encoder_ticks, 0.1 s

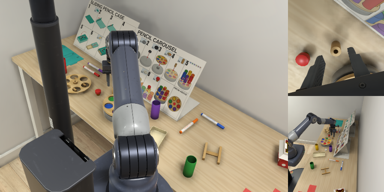R joints -53 70 42 0 68 2, 437 508 66, 0 0 -100, 78 -62 0, 44. Torso joints 538. Base. Camera -310 -324 907, 59 50 -63, 69 -72 7
1441,2846,2525,2048,2823,2067,44,538,0,0,2048

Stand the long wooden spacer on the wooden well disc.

1439,2869,2521,2045,2805,2068,45,538,0,0,2048
